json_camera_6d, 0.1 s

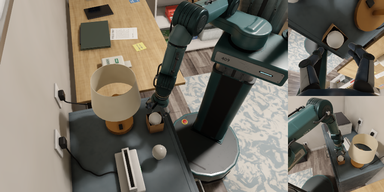R 58 69 1023, -12 57 81, -84 -50 23, 57, tips 0 -36 123, 10 35 123, -10 35 123. Camera 1765, 0 -62 -78
{"arm": {"position": [0.058, 0.069, 1.023], "rotation": [-0.534, 0.654, -0.536, -0.837, -0.496, 0.229], "gripper": 0.057, "thumb": [0.000, -0.036, 0.123], "index": [0.010, 0.035, 0.123], "middle": [-0.010, 0.035, 0.123]}}

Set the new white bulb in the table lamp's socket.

{"arm": {"position": [0.053, 0.079, 1.046], "rotation": [-0.515, 0.670, -0.535, -0.850, -0.483, 0.212], "gripper": 0.057, "thumb": [0.000, -0.036, 0.123], "index": [0.010, 0.036, 0.123], "middle": [-0.010, 0.036, 0.123]}}
